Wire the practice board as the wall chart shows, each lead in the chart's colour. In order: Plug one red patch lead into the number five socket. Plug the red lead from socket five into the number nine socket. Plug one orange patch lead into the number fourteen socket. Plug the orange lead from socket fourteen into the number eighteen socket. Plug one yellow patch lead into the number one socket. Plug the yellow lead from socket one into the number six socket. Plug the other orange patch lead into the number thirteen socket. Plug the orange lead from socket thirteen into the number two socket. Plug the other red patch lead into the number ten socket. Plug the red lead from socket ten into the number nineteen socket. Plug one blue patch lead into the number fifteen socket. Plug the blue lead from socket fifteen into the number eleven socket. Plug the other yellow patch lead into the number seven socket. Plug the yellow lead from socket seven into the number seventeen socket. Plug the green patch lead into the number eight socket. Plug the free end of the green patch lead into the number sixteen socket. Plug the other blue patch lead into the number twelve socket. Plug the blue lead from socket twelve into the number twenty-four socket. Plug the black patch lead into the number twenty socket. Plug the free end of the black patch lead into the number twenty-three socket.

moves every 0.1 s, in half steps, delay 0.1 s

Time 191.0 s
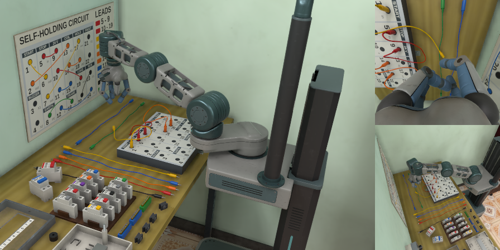C528 R431693658501600500463500593000t500528621i520500657m500545658r480500657e472638609

R483574533501502502500
R490550516
R497526505
R499510502500500500500
R500502500
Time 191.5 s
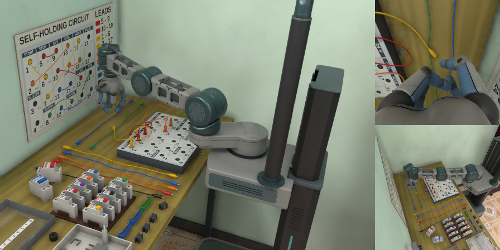C528 R428707664500600500465500594000t500528621i520500657m500545658r480500657e470651614

hold
hold
R503512490498504499500
R507524481494510498500
R510538472490514497500
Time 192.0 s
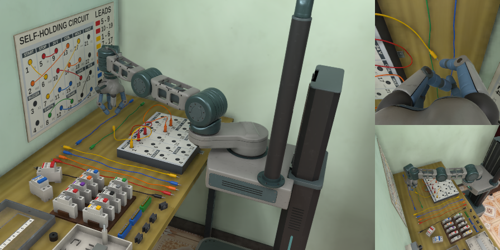C528 R429709662501600498469502595000t500528621i520500657m500545658r480500657e470653613

R513542468490516497500
R513540468490514497500
R509534473492512498500
R506530487
R503528497e494524507
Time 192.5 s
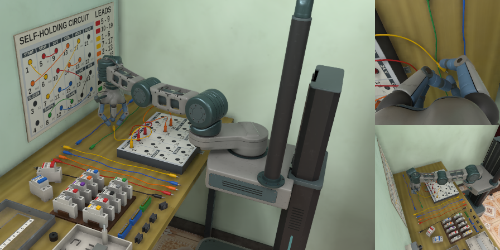C528 R431719655502600491480509597000t500528621i520500657m500545658r480500657e471661611

R500524500e488516515
R499520502e483514526
R500512500e485506527
R500506500e490504520
hold
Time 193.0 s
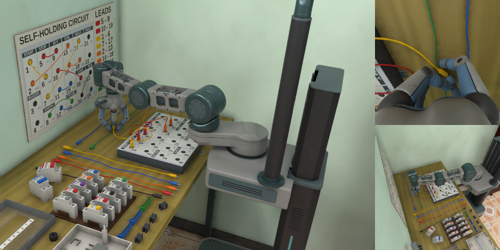C528 R431723655501600491479509597000t500528621i520500657m500545657r480500657e467665616

hold
hold
Ri487500497m500498500r512500497
Rm500492500
Ri487500496m500488500r512500497
Ri490500496m500487499r512500496
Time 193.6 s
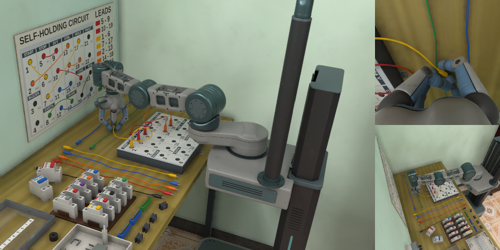C528 R431723655502600491479509597000t500528621i511500656m500543658r488500655e467664616

Ri485500493m500486498r513500495
Rm500485497r514500494
Ri485500492m500484495
Rm500486496
Rm500488496
